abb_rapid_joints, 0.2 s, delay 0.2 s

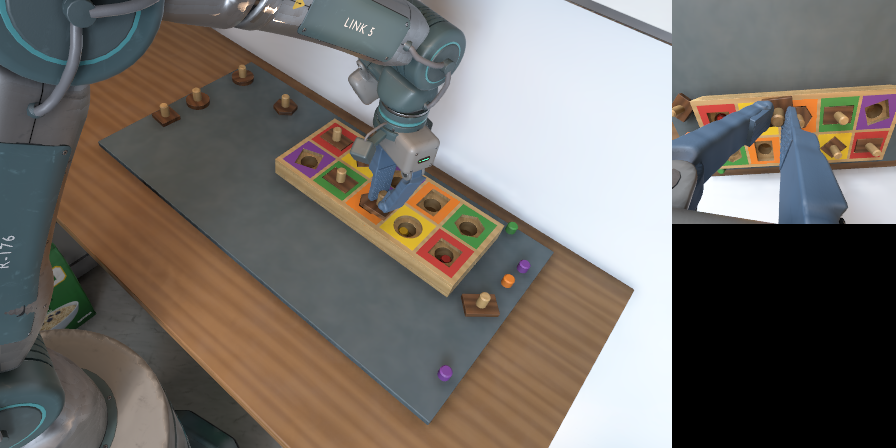R joints 25 22 98 1 61 7, 514 -223 113, 0 2 -100, 54 84 1, 15. Torso joints 27. Base. Camera 17 -361 659, 58 24 -78, 48 -88 9
MoveAbsJ [25.1,21.9,97.9,1.0,60.7,6.8], vmax, fine, tool0;
g_MoveTo 14.9;
Set_torso [27.1];
Set_base [0.0,0.0,0.0];

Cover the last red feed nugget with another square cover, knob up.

MoveAbsJ [33.0,29.3,87.8,0.2,62.8,1.5], vmax, fine, tool0;
g_MoveTo 12.0;
Set_base [0.1,0.0,0.0];
